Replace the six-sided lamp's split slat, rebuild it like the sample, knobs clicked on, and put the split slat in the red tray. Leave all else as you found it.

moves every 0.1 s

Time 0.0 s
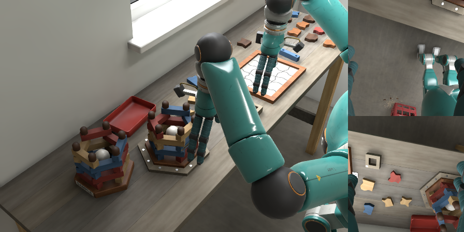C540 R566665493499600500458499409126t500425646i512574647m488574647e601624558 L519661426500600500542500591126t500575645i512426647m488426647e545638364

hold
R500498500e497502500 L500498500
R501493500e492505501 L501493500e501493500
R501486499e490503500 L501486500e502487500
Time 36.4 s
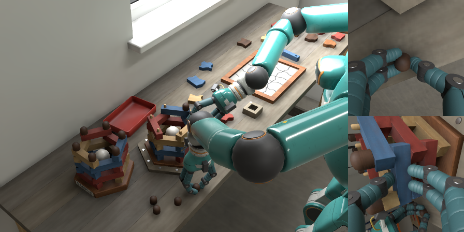C540 R513702486418548468545588518015t500478646i512510644m488510644e599660567 L516725441500600500593500537008t500512644i512487646m488487646e536631378

Lt500501500i500499500m500499500
Lt500502500i500498500m500498500
L497503499t500503500i500497500m500497500
Lt500504500i500496500m500496500
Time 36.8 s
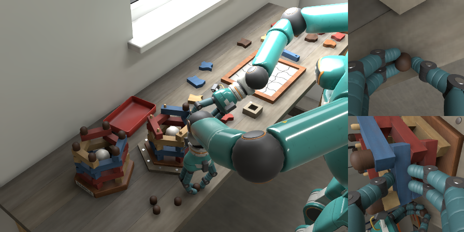C540 R513702486418548468545588518015t500478646i512510644m488510644e599660567 L516725441500600500593500537012t500514644i512485646m488485646e536631378

Lt500508501i500493501m500493501
Lt500509501i500493501m500492501
Lt500509502i500493501m500492501
Lt500508502i500494501
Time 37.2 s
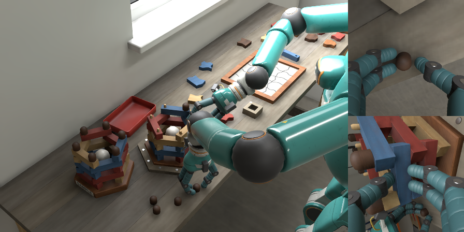C540 R513702486418548468545588518015t500478646i512510644m488510644e599660567 L516725441500600500593500537025t500521644i512479646m488479646e536631378

L497501499t500507502i500495501m500495501
L497489499t500504501
L497473501t500495499i500505499m500505499e503482497
L497456505t500484495i500512497m500512497
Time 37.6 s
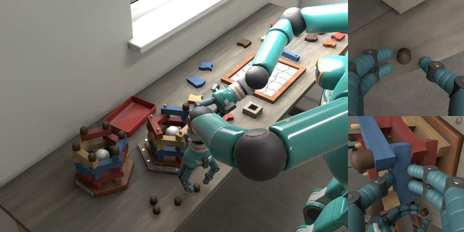C540 R513702486418548468545588518015t500478646i512510644m488510644e599660567 L516719441500600500593500537032t500525646i512476647m488475647e537628377

L496447510t500498500i500503500m500503500
L496446520
L496451531
L495459542
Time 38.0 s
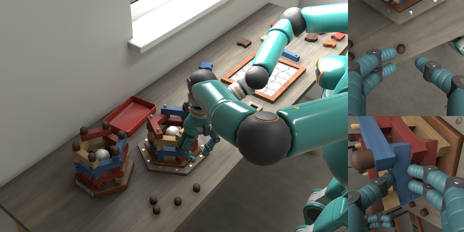C540 R513702486418548468545588518015t500478646i512510644m488510644e599660567 L516695450500600500593500537025t500521645i512479647m488479647e537619380

L495466549
L495474552e483493545
R490514498 L495482551
L495495539
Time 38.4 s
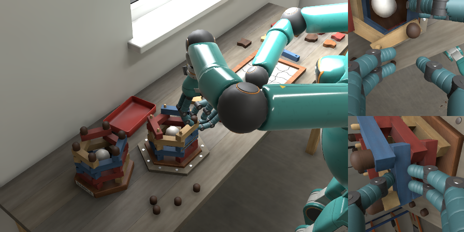C540 R513702486419548468545588518015t500478646i512510644m488510644e599660567 L515682472500600499593500537026t500522646i512479647m488479647e529617398

L496504524
L496506510501500500500
hold
hold
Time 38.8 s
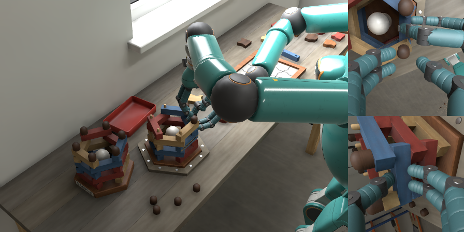C540 R513702486419548468545588518015t500478646i512510644m488510644e599660567 L515683478500600500593500537026t500522646i512479647m488479647e528618404

hold
L496516499
L496529499t500499500i500501500m500501500
L497527498t500494499i500504499m500504499
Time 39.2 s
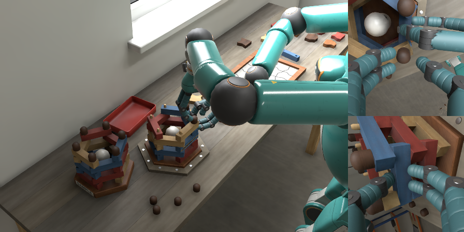C540 R513702486419548468545588518015t500478646i512510644m488510644e599660567 L515689478500600500593500537026t500522646i512479647m488479647e527621405

L497516499t500497500i500503500m500504500
L497508499t500495500i500505500m500505500
Lt500496500i500504500
Lt500495500i500505500m500504500
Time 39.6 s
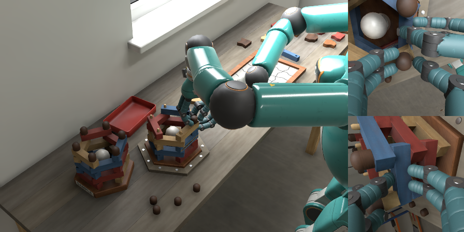C540 R513702486419548468545588518015t500478646i512510644m488510644e599660567 L515692478499600500593501537017t500517645i512484647m488482646e527622405

Lt500495500i500505500m500505500
Lt500501500i500499500
Lt500501500i500499500m500504501
Lt500490496i500508497m500505498
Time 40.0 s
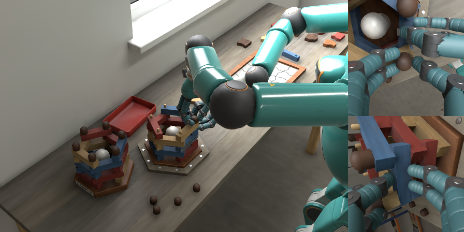C540 R513702486419548468545588518015t500478646i512510644m488510644e599660567 L515692478499600500593501537014t500516646i512484647m488485647e527622405

Lt500475487i500521491m500517492
Lt500464476i500530484m500528485
L497503499t500463474i500532482m500529484
L497500499m500528485
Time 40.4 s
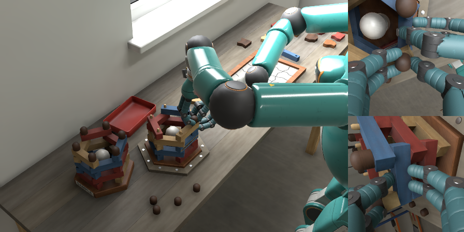C540 R513702486419548468545588518015t500478646i512510644m488510644e599660567 L515692478499600500593501537007t500512644i512487646m488488645e527622405

L497496499i500531483
L497490499
L496483499t500466477i500530484m500526486
L495476494t500471482i500526487m500523489
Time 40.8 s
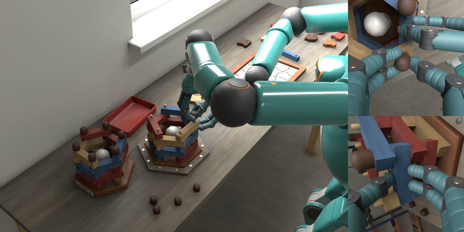C540 R513702486419548468545588518015t500478646i512510644m488510644e599660567 L515686478500600500593500537007t500511644i512487646m488487645e527620404

L491474487t500476487i500523490m500519492
R490515498 L486487473t500478489i500521491m500517493
L481508460e509497469
L478526450
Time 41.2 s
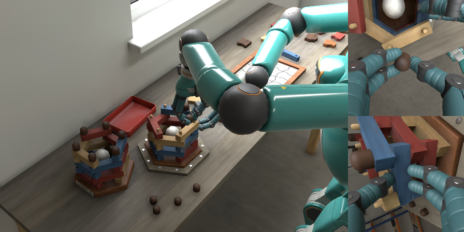C540 R513702486419548468545588518015t500478646i512510644m488510644e599660567 L510683465500600500593500537008t500511644i512486646m488487645e530617395

L476536447t500479489i500520491m500516493
L477543449t500480490
L478548453t500481491i500519492m500515494
L481555461499500500500m500514494
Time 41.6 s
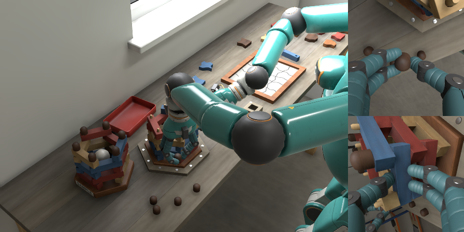C540 R513702486419548468545588518015t500478646i512510644m488510644e599660567 L502702444500600500593500537008t500512644i512486646m488487645e536622381

L485559470t500482491i500518492
L491557483
L495548493t500483492i500517493m500513495e496518506
L497532499e496511507
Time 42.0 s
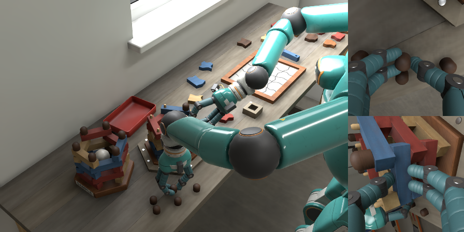C540 R513702486419548468545588518015t500478646i512510644m488510644e599660567 L500723438500600500593500537008t500512644i512486646m488487645e535631380

L497516500
L497508499m500512495
hold
L497505499500500499500
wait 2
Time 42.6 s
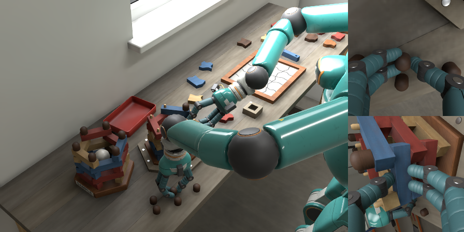C540 R513703486419548468545588518015t500478646i512510644m488510644e599660567 L500725438500600500593500537008t500512645i512487646m488487646e535632381

L497504499
L497503499t500487494i500512495m500509496
Lt500496499i500504499m500503499
Lt500501500i500499500m500499500
Lt500502500i500498500m500498500
Lt500503500i500497500m500497500
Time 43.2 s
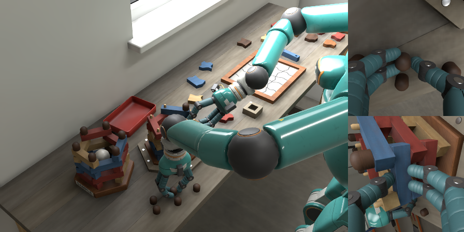C540 R513702486419548468545588518015t500477646i512510644m488510644e599660567 L500725438500600500593500537012t500514645i512485646m488485646e535632381

Lt500504500i500496500m500496500
Lt500508500i500493500m500493500
Lt500510501i500493501m500493501
Lt500510501i500493501m500497501
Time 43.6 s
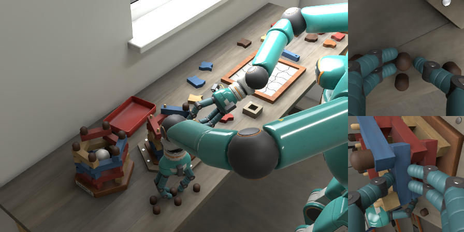C540 R513702486419548468545588518015t500478646i512510644m488510644e599660567 L500725438500600500593500537023t500520644i512480646m488479646e535632381

Lt500508501
L497501500
L497489500t500498499i500502499m500503499
L497472500t500487497i500510498m500508498
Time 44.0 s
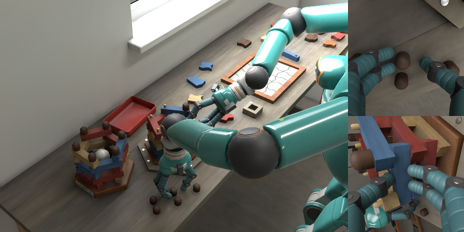C540 R513702486419548468545588518015t500477646i512510644m488510644e599660567 L500723438500600500593500537031t500526645i512477647m488479647e535631381

L498454504t500478493i500517495m500515495
L499444511t500501502i500499501m500498501
L501444525t500508503
L503452537
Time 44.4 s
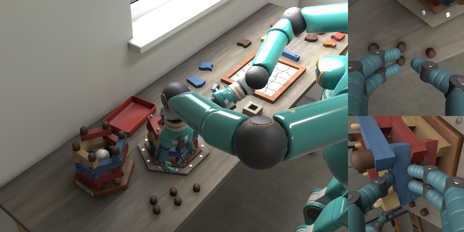C540 R513702486419548468545588518015t500478646i512510644m488510644e599660567 L501700443499600500593501537018t500518644i512483646m488483646e536622380

L505464549e486489532
L506474556e484492541
L507479560e484495547
L508480562e487496551
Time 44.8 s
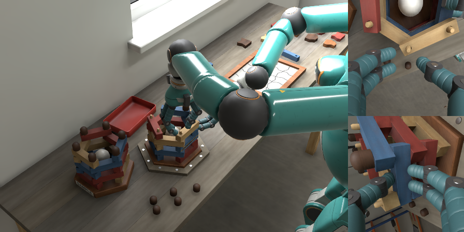C540 R513702486419548468545588518015t500478646i512510644m488510644e599660567 L505685467500600500593500537026t500522645i512479647m488479647e530619396

L508486562e489498554
L507491559e493499552
L505505543e496504539
L500511525501500500500
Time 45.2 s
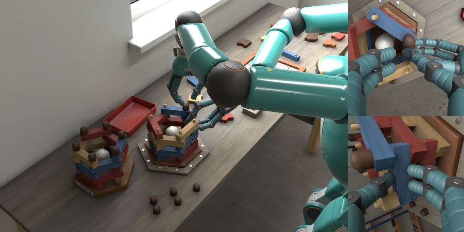C540 R513703486419548467545588518015t500477646i512510644m488510644e599660567 L509681491500600499593500537026t500522645i512479647m488479647e526619418

L497511509
hold
L496503499
hold
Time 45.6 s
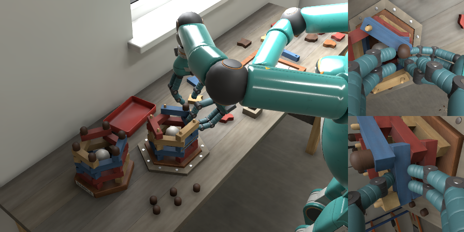C540 R513703486419548468545588518015t500477646i512510644m488510644e599660567 L509683493500600500593500537026t500522645i512479647m488479647e526620420

L496505499
L496516499
L496527499i500501500m500501500
L496525499t500495499i500505499m500505499
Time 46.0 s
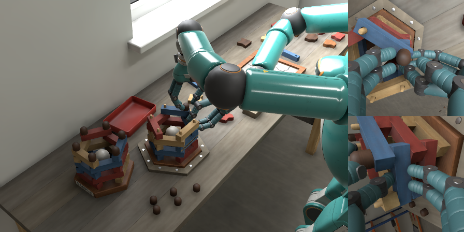C540 R513703486419548468545588518015t500477646i512510644m488510644e599660567 L509690493500600500593500537026t500522645i512479647m488480647e525623420

L496515500t500498500i500502500m500502500
L497508500t500493498i500506498m500506498
Lt500500501i500499500m500499500
L497504499t500501501
Lt500499501i500501501m500502501
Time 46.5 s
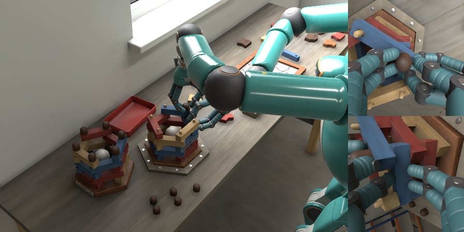C540 R513703486419548468545588518015t500477646i512510644m488510644e599660567 L509692493499600500593501537019t500519645i512483645m488482646e525624420

Lt500496500i500502501
Lt500495500m500504500
Lt500495500i500503501m500505500
Lt500498500i500503501m500501500
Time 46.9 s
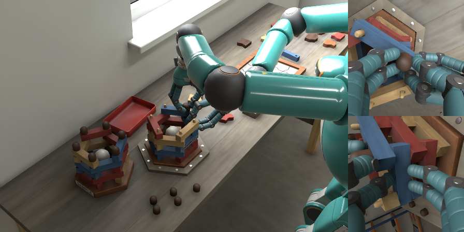C540 R513703486419548468545588518015t500477646i512510644m488510644e599660567 L509692493499600500593501537013t500515646i512484646m488485647e525624420

Lt500501500i500504501
Li500505500
Li500505500
Lt500490497i500506498m500507498
Lt500475488i500517493m500519492
Lt500464476i500527485m500529484
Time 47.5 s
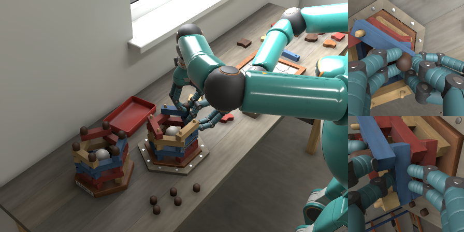C540 R513703486419548468545588518015t500477646i512510644m488510644e599660567 L509692493499600500593501537009t500513645i512487646m488488646e525624420

Lt500463474i500529484m500530483
Lt500465476m500528485
L497500499t500465475i500529485m500529484
L497496499t500464474i500530484m500530483
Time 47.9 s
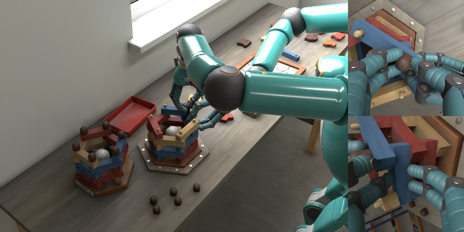C540 R513703486419548468545588518015t500477646i512510644m488510644e599660567 L509692493499600500593501537007t500512644i512488645m488488646e525624420

L497491499t500464475
L497485500t500466477i500528486m500528485
L497489499t500472483i500524488m500524488
L496493499t500475486i500521490m500521490
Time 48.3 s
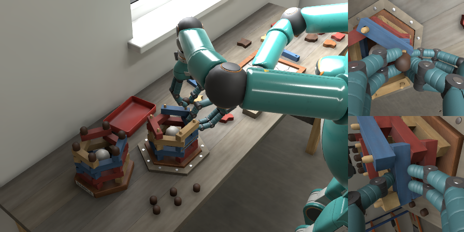C540 R513703486419548468545588518015t500477646i512510644m488510644e599660567 L509686493499600500593500537007t500511644i512487646m488488646e525622420

Lt500478489i500519492m500519492
Lt500480490i500518493m500517493
Lt500481491i500516493m500516493
Lt500483492i500515494m500515494
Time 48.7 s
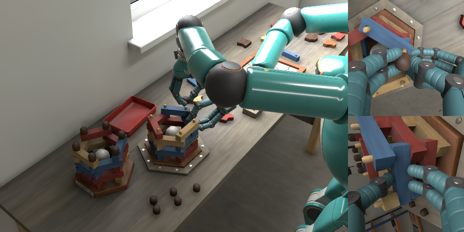C540 R513703486419548468545588518015t500477646i512510644m488510644e599660567 L509685493500600500593500537008t500512645i512487646m488487646e526621420

R491513498i500500501 L496501499t500485493i500513494m500513494
R499506501t500509498i500503502m500503502 L495493497t500486494i500513495m500512495
R508498504t500504499i500508502m500508502 L493485492
R517489507t500500499i500511502m500511502 L488484478t500487494i500512495m500511495
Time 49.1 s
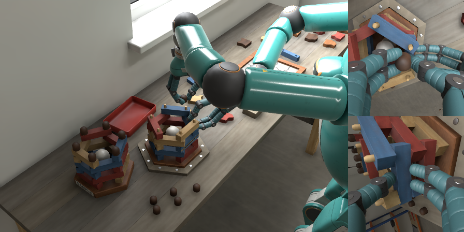C540 R515701487419550468546587518018t500479646i512515646m488515646e600659568 L507681490500600500593500537009t500513645i512487646m488488646e526620418

R524481511t500499499i500509501m500509501 L484489464m500511496
R522482519 L481500452t500488495i500511496m500510496
R518490528 L478511447
R519492540t500499500 L475519446e508503462
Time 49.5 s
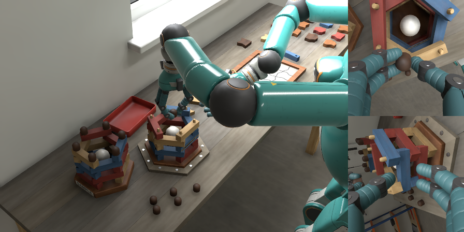C540 R525694497419550468546587519027t500477645i512521647m488521647e606653578 L498682470500600500593500537009t500513645i512487646m488487646e528619403

R523489551 L476522448
R526487556 L480523453t500488495i500510496
R527489556499500499500 L483527459
R526488556 L484537466t500489495m500509496
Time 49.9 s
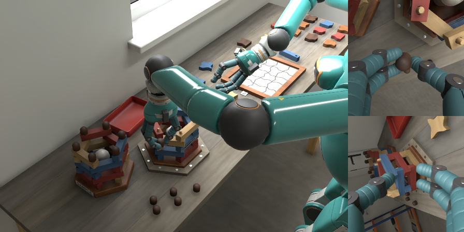C540 R535688521419550468547587518028t500477646i512522647m488522647e625643595 L490692450500600501593500537009t500513645i512487646m488487646e532621390

R526487556 L487549472
R526487556 L492558482
R526487556 L496559490
R525487556 L499552496t500487494i500511495m500510496
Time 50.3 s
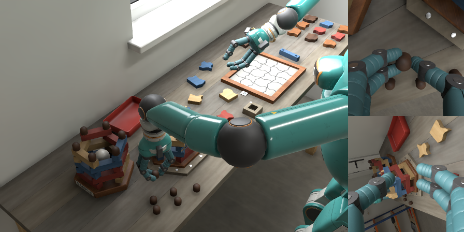C540 R546682545419550468546587518028t500477646i512522647m488522647e648628604 L486716443500600500593500537009t500513645i512487646m488487646e531631388

R524487553 L500541498e496517509
R519490542 L500526500m500511496
R513494528 L500514500500500500500t500486494i500512495
R506498514 L500506500m500512495
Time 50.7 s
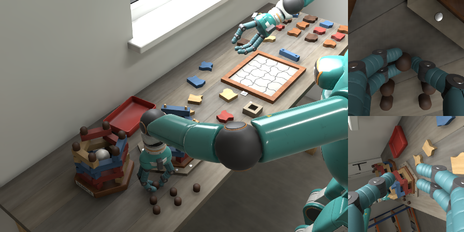C540 R554678562419550468546587519028t500477646i512522647m488522647e663616603 L486725443500600501593500537009t500513645i512487646m488487646e531636390

R501501505 Lt500485493i500513495
Lt500484493m500513495
Li500514494
Lm500514494
R499500499
Lt500483493
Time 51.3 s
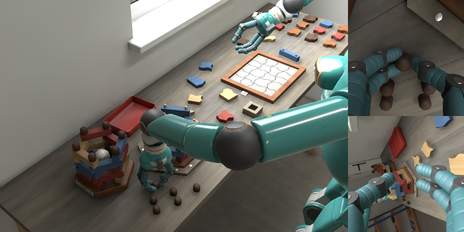C540 R554678562420550468547586519028t500477646i512522647m488522647e663615603 L487725443500600501593500537008t500513645i512487646m488488646e530636391

R498500499
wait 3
L500504499
L500503499t500488495i500511496m500510496
Lt500496499i500504499m500504499
Lt500501500i500499500m500499500
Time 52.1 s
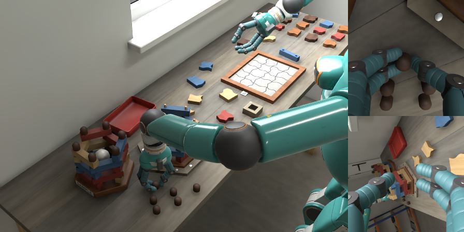C540 R553678562420550468547586519028t500477646i512522647m488522647e663615603 L486725443500600501593499537009t500513645i512487646m488487646e531636390

Lt500502500i500498500m500498500
Lt500503500i500497500m500497500
L501503500t500505500i500496500m500496500
Lt500509500i500493500m500492500
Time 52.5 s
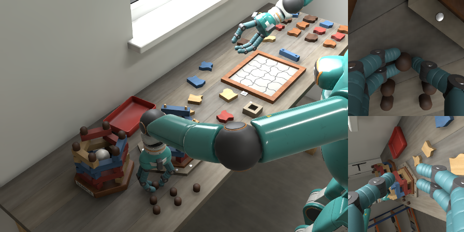C540 R553678562420550468547586519028t500477646i512522647m488522647e663615603 L486725443500600501593500537013t500515644i512484646m488485646e531636390

Lt500510501i500492501m500491501
Lt500509502i500491501m500491501
Lt500508502m500493501
L501500500i500494501m500494501
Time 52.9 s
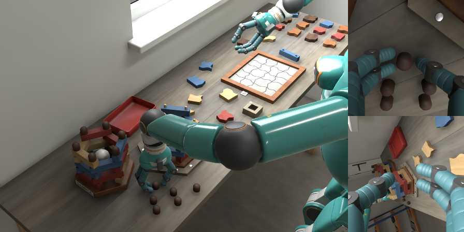C540 R553678562420550468547586519028t500477646i512522647m488522647e663615603 L486725443500600501593500537028t500522645i512477646m488478646e531636390

L501488500t500500501i500501500m500501500
L500473500t500490497i500509498m500509498
L499456502t500481493i500515496m500515496
L500448506t500502501i500500501m500499501
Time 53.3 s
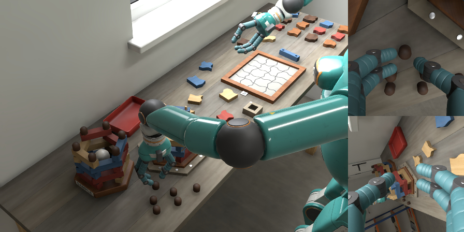C540 R553678562420550468547586519028t500477646i512522647m488522647e663615603 L486714444500600501593500537015t500515643i512483645m488483645e531631388

L500445514
L499449522
L498458534
L497468544m500499500
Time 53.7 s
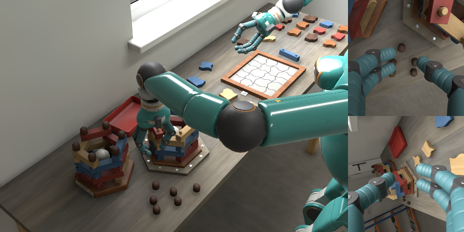C540 R553678562420550468547586519028t500477646i512522647m488522647e663615603 L486692453500600500593500537028t500523646i512478647m488478647e530623393

L497478550i500499500
L497487549e491496544
L498496537500501500500
L499502523
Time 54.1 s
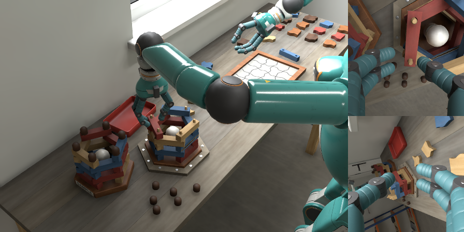C540 R553678562420550468547586519028t500477646i512522647m488522647e663615603 L485686472501600500593499536029t500523646i512478647m488478647e526622410

L499503510
R500500499
hold
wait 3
L501500500
